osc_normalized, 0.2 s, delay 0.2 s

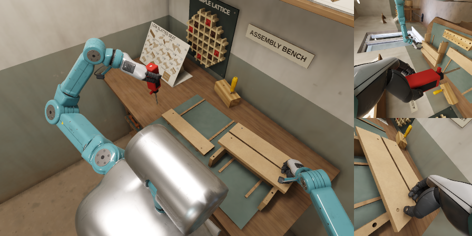R 559 -213 130, 0 0 -100, 91 42 0, 28, tips 15 25 124, 23 68 125, 6 68 125. L 379 382 451, 79 5 -62, -7 100 0, 36, tips 16 -21 124, 24 -72 126, 6 -71 125. Base. Camera -25 -134 959, 47 44 -77, 69 -73 0

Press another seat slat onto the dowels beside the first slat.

[-0.003, -0.004, -0.042, 0.000, 0.000, 0.000, 0.42, 0.000, 0.000, 0.000, 0.000, 0.000, 0.000, 0.000, 0.000, 0.000, 0.000, 0.000, 0.000, 0.000, 0.000, 0.000, 0.58, 0.000, 0.000, 0.000, 0.000, 0.000, 0.000, 0.000, 0.000, 0.000, 0.000, 0.000, 0.000]
